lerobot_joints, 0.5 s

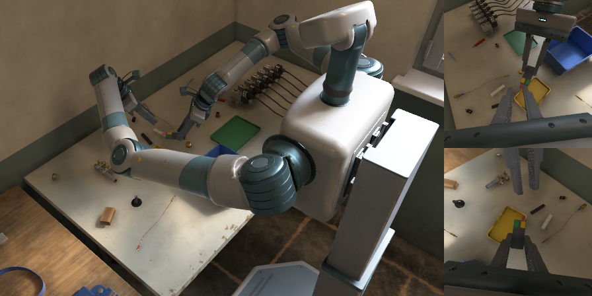R joints 81 34 -105 113 -131 57 59, 628 -66 912, 42 28 -86, 55 -83 0, 31. L joints 67 8 -50 55 82 -97 103, 710 -10 984, -23 -48 -85, -90 44 0, 24. Torso joints 782. Base. Camera -195 754 1972, 43 -57 -70, -79 -61 0
{"right_j1.pos": 81.3, "right_j2.pos": 34.0, "right_j3.pos": -104.7, "right_j4.pos": 112.9, "right_j5.pos": -131.4, "right_j6.pos": 56.8, "right_j7.pos": 59.4, "right_grip.pos": 24, "left_j1.pos": 67.3, "left_j2.pos": 8.3, "left_j3.pos": -50.3, "left_j4.pos": 54.6, "left_j5.pos": 81.7, "left_j6.pos": -97.0, "left_j7.pos": 102.8, "left_grip.pos": 19, "t1.pos": 781.9, "forward.pos": 0.0, "left.pos": 0.0, "turn_left.pos": 0.0}

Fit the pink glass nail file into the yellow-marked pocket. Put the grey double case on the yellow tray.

{"right_j1.pos": 72.4, "right_j2.pos": 19.7, "right_j3.pos": -102.7, "right_j4.pos": 104.1, "right_j5.pos": -143.2, "right_j6.pos": 72.2, "right_j7.pos": 86.3, "right_grip.pos": 0, "left_j1.pos": 67.6, "left_j2.pos": 8.4, "left_j3.pos": -50.2, "left_j4.pos": 54.5, "left_j5.pos": 81.7, "left_j6.pos": -97.2, "left_j7.pos": 102.8, "left_grip.pos": 19, "t1.pos": 781.5, "forward.pos": 0.0, "left.pos": -0.1, "turn_left.pos": 0.0}
